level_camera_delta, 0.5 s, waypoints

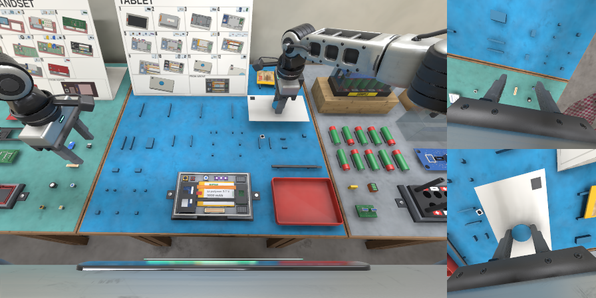R 176 466 459, 1 100 0, 1 0 100, 37. L -347 408 258, 0 100 0, -1 0 -100, 60. Base. Head 0 58. Camera 519, 0 85 53, 100 0 0

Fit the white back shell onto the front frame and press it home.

R390496346500500500496 L500500500 E500499
